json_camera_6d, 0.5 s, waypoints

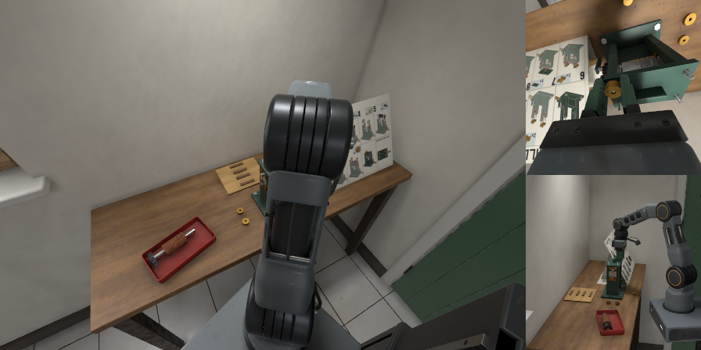R 113 -54 717, 0 70 71, -91 30 -29, 24. Base. Head -45 46. Camera 1443, 0 -70 -72
{"arm": {"position": [0.113, -0.054, 0.717], "rotation": [0.418, 0.648, -0.637, -0.909, 0.299, -0.292], "gripper": 0.024}, "base": [0.000, 0.000, 0.000], "head": [-0.790, 0.801]}

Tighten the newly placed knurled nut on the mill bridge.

{"arm": {"position": [0.112, -0.054, 0.717], "rotation": [0.371, 0.662, -0.651, -0.929, 0.266, -0.259], "gripper": 0.039}, "base": [0.000, 0.000, 0.000], "head": [-0.789, 0.801]}
